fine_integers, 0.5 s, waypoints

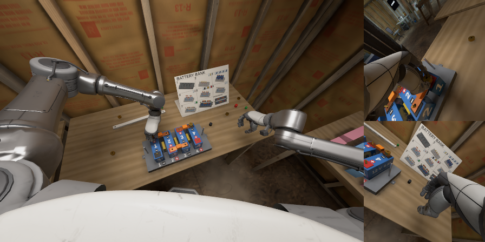R 504 -302 193, 0 0 -100, 90 44 0, 28, tips 15 29 134, 26 73 135, 7 73 135, -11 43 71. L 444 201 127, 0 -1 -100, 99 -13 0, 12, tips 16 -37 133, 26 -70 136, 6 -60 133, -11 -46 60. Base. Head 5 55. Camera 128 2 760, 57 6 -82, 9 -100 0
50371,-30186,19277,-16540,-26669,-49,2805,1493,2850,13422,2567,7281,13545,668,7270,13501,-1062,4327,7142,44409,20079,12725,23599,20633,-174,1203,1635,-3676,13340,2561,-7022,13573,637,-5977,13333,-1100,-4630,6017,0,0,0,929,9615

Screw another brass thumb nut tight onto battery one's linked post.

50383,-30010,19318,-16541,-26677,-26,2801,1438,2812,13413,2579,7298,13511,666,7266,13505,-1061,4327,7152,44528,20432,12652,24235,20015,2,1817,1594,-3243,13367,2486,-7331,13587,621,-6342,13306,-1096,-4551,6085,16,3,-1,949,9615
